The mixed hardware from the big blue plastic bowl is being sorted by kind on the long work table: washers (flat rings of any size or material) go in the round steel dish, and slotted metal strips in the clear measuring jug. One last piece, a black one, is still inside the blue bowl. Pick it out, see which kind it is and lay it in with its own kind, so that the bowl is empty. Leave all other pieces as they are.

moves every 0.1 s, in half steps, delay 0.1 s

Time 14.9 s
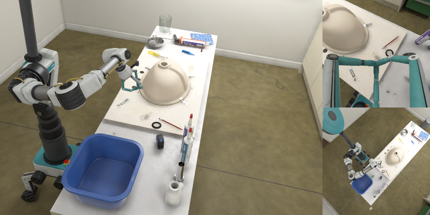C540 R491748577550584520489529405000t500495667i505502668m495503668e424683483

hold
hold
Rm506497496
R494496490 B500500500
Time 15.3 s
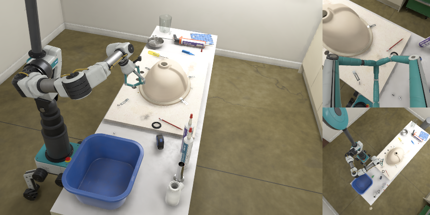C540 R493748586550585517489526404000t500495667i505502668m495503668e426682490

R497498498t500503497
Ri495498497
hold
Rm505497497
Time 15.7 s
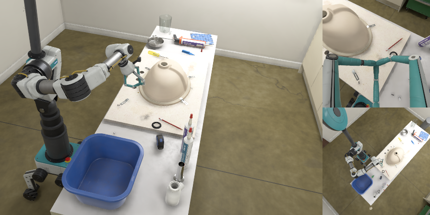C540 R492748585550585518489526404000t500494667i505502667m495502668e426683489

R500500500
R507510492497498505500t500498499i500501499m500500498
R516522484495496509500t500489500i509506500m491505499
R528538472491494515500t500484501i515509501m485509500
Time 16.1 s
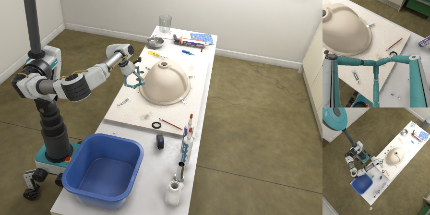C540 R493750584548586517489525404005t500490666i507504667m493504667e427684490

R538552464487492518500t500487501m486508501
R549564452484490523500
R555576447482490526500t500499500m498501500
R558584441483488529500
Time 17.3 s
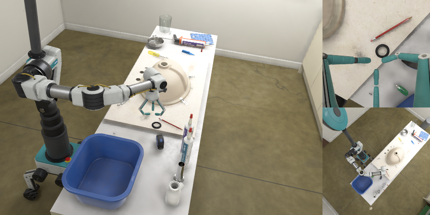C540 R511788565505600501497501400033t500477667i520512668m480512668e440707504

R503532499498500508500
R502518501
hold
hold
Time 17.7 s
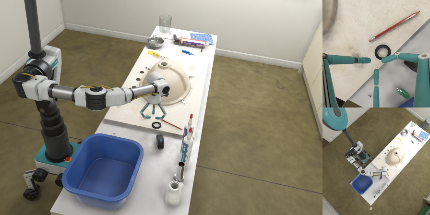C540 R511794564500600500497500400033t500477667i520512668m480512668e441712509

hold
R498510503
R497524501
R497540501
R498550499
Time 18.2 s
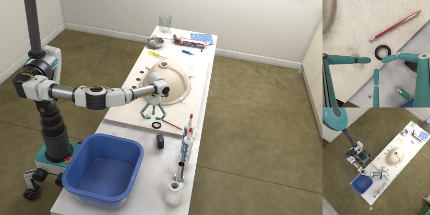C540 R511795564500600500497500400033t500477667i520512668m480512668e442713509

R499550502
R499546502
R499538502
R497530501
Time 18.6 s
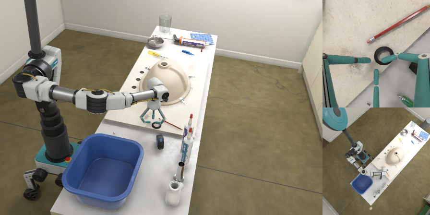C540 R511805564500600500497500400033t500477667i520512668m480512668e442718509

R498522503
R498514503
Rt500500501
Ri500499500
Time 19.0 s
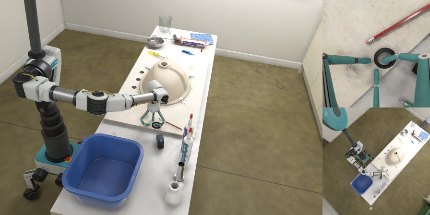C540 R511808564500600500497500400032t500478666i520512667m480512667e442719509

hold
Rt500499502m500499501
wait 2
Rt500503502i496497501m504497501
Rt500504501
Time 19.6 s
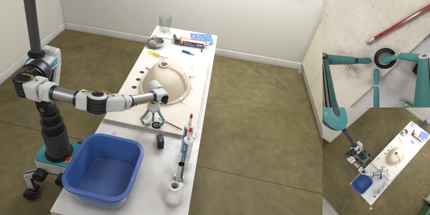C540 R511808564501600501497501400029t500479667i518510667m482511667e442720509

Rt500504501i496498500m504497500
Rt500504501i495498500m504497500
Rt500504501i496498500m504498500
Rt500504501i496498500m504498500
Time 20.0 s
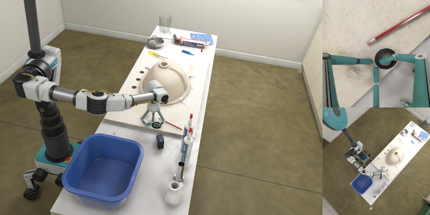C540 R511808565501600501497501400018t500484666i513508667m487507667e442720510

Rt500503501i496497500m504498500
Rt500503502m504498501
Rt500503502i496498501m504498501
R498508496t500500501i501501500m499501500
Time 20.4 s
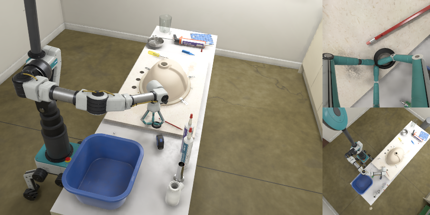C540 R511808565501600500497500400010t500488667i510505667m490505667e442720510

Rt500500499i497499498m503499498
Rt500502498i495497497m505497497
R498502496m505498498
R497492498t500502500i495498499
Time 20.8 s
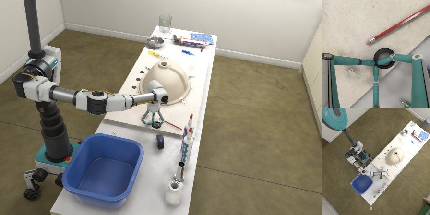C540 R511808564501600500497500400009t500489665i510504666m491504666e442720510

R498480499i495499499
R497464501
R498448503i495499497
R496438502
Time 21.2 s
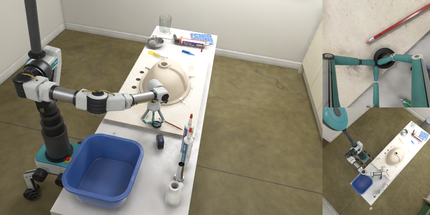C540 R511805564500600500497500400009t500489666i510505667m491505667e442718509

R496428502e497460498
R495418504
R489408510502502497500
R484400516503504490500m505499498
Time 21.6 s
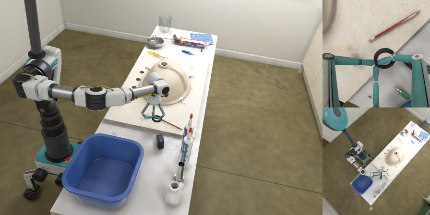C540 R511791564501600500496500400009t500489666i510505667m491505667e441709508

R475392522507504484500
R466390533509506477500
R458394540512508472500
R452404546514510469500
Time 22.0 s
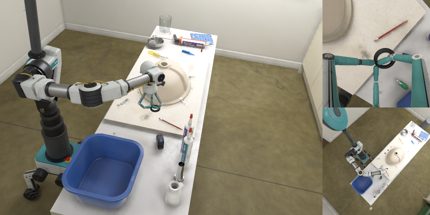C540 R508775568511599504494505400009t500489666i510505667m491505667e438701502

R451414548515510467500
R451422548515510467500
R455432545513508470500i494499498
R458440540512508472500e470458473
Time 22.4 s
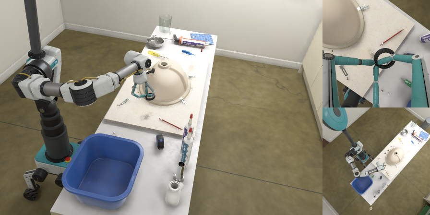C540 R501760576531594511490515402009t500489666i510505667m491505667e432692493

R464448537512506477500m505500498
R467454532510506480500i494498497
R472460528507504484500i495498497
R477468523506504485500
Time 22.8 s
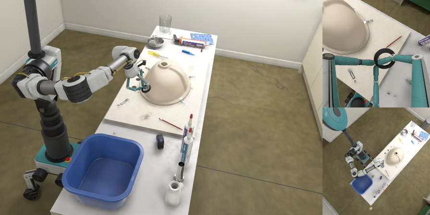C540 R495750582545588516489524403009t500489666i510506667m491505667e427684490

R484478516m506500498
R491488511503502495500
hold
R498496503
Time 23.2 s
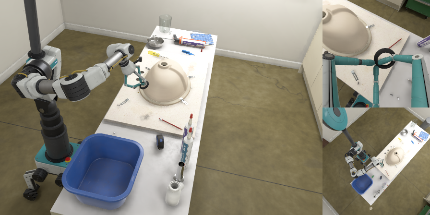C540 R494747584549585517488526404009t500489666i510506667m491505667e426682489

hold
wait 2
Rt500500501 B500503501
B500508502
R499498506498500499500 B500514502
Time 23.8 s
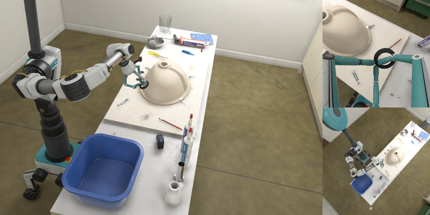C540 R494747584550585518488527404009t500489666i510506667m491505667e426682490

Rt500501499 B500520503
B500527505
B500532506
B500536506
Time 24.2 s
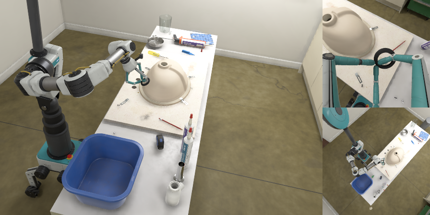C540 R495747594550585518489526404009t500489666i510506667m491505667e429682500

B499541507
B499546508
B499551509
Ri494497497 B499555510
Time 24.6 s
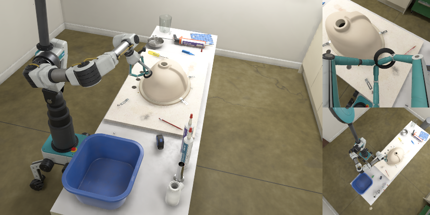C540 R499747618549585519492526404009t500489666i510506667m491505667e436682526

B499558511
B499562511
B499565512
B499567512
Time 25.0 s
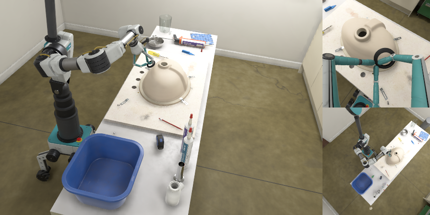C540 R502747645549585520495526404009t500489666i510505667m491505667e441682547

B499569512
B499572513
R499498502 B499573513
B499573513
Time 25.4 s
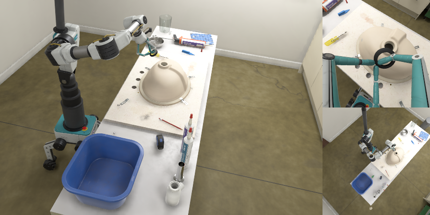C540 R505747685548585522499526403009t500489666i510505667m491505667e449682589

B499573513
B499573513
B499573513
B499572513
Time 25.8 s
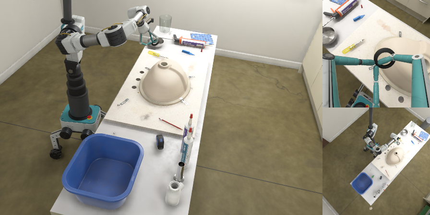C540 R507747719547585524502526403009t500489666i510505667m491505667e453682616

B498570513
B498567512
B499565512
B500562511
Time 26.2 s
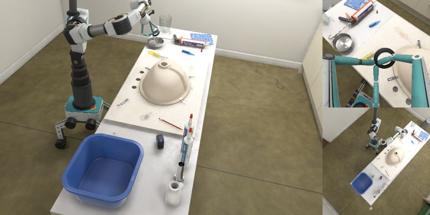C540 R507747755546585526506526404009t500489666i510505667m491505667e457682650

B499559510
B499555510
B499551510
Ri494498496 B500547509
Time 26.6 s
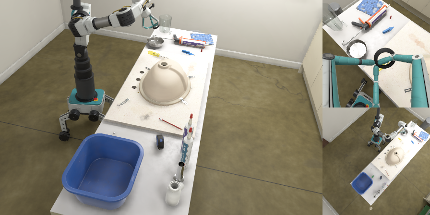C540 R506747786545585527509526404009t500489666i510505667m491505667e460682679

B500542507
B499537506
B499531506
B500526505
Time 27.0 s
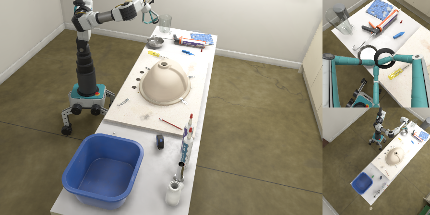C540 R505747811544585528511526404009t500489666i510505667m491505667e461682703

B500520504
B500515502
B500509501
hold
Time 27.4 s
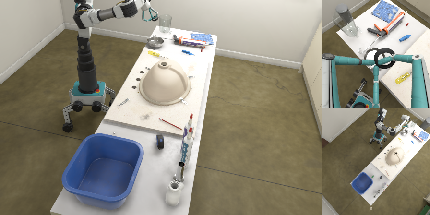C540 R504747820544585528512526404009t500489666i510505667m491505667e461682710

Rm505500498
R498498496
hold
hold
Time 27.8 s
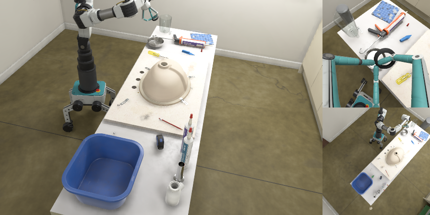C540 R504747820544585529512526404009t500489666i510505667m491505667e461682711

Rt500500501
hold
Ri494498497
Rt500501499
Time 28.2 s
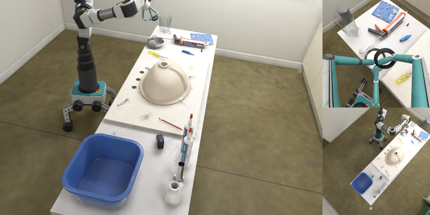C540 R504747820544585529512526404009t500489667i510505667m491505667e461682711

hold
hold
R500510507498500503500
R505524512495500509500
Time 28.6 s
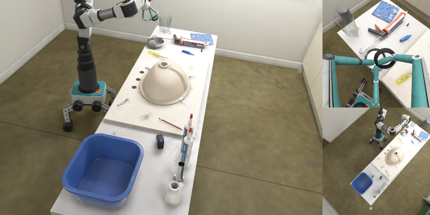C540 R504747820544585529512526404009t500489666i510505667m491505667e462682712

R510542518492500514500
R514556523487500518500
R519572527484500523500
R520582533482500526500
